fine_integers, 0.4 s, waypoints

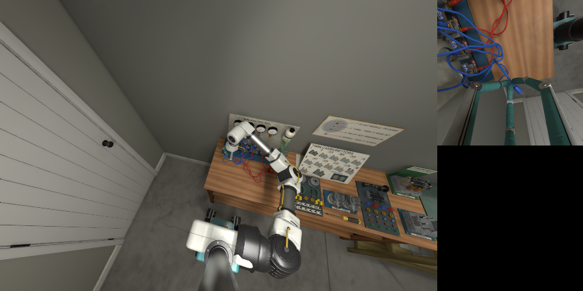R 520 64 240, 6 9 -99, -73 69 2, 0, tips 0 -4 199, 10 6 200, -5 2 201. Base. Camera 42 13 1183, 49 13 -86, 25 -97 0
51958,6438,24013,-12020,28011,971,45,0,-358,19906,982,557,20032,-456,208,20065,0,0,0

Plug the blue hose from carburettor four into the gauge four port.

53822,490,26077,-3128,29866,1857,4378,0,2188,18723,-2525,-1493,18145,2921,-1689,18082,6,5,0
